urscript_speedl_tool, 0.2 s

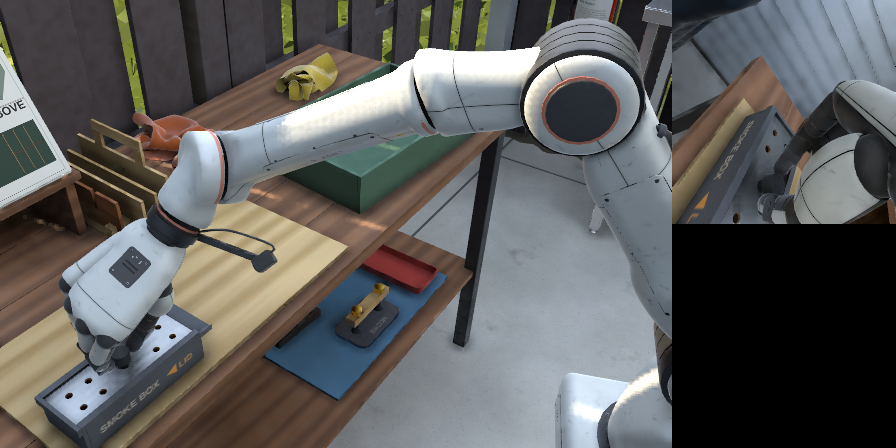R -287 662 595, -33 92 19, -56 -3 -83, 14, tips 22 39 177, 23 84 178, 9 64 89, -14 59 80, -31 60 72. Camera 750, 0 60 80, 100 0 0

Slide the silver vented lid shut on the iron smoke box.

speedl(in_tool([-0.012, -0.003, -0.024, 0.01, 0.01, 0.00]), a=5)
rq_move(226)
set_thumb([0.002, -0.016, -0.003])
set_index([0.000, 0.010, 0.000])
set_middle([0.000, 0.000, 0.000])
set_ring([0.000, 0.000, 0.000])
set_little([0.000, 0.000, 0.000])
